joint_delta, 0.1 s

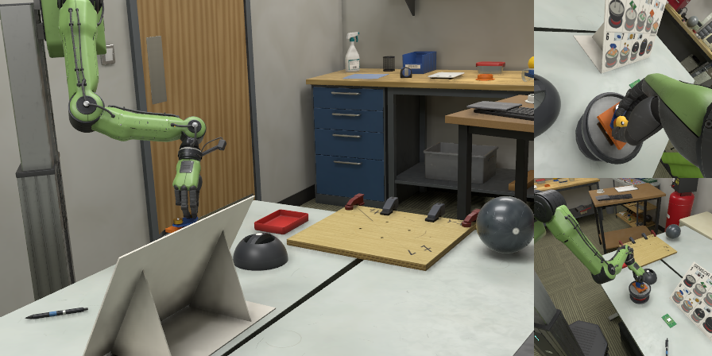R joints -8 32 87 -94 111, 309 -464 883, -1 5 -100, -36 -93 -4, 18, tips 16 30 124, 23 62 124, 5 63 125, -10 40 62. Torso joints 904. Base. Camera 132 -2298 1446, 20 95 -25, 97 -22 -5

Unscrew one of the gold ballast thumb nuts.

R393544575684348485t500513496i500498499m500496498r500500497 B500500500
